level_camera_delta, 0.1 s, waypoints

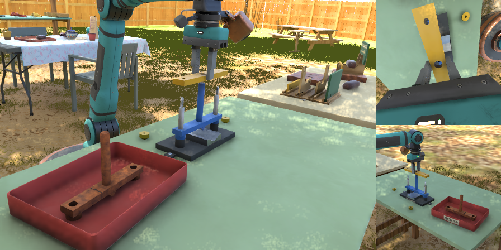R 49 172 866, 0 100 -1, -80 0 60, 36. Base. Camera 372, 2 35 94, 100 -6 0

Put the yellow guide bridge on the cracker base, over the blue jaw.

R500504500501501500464 B501500500
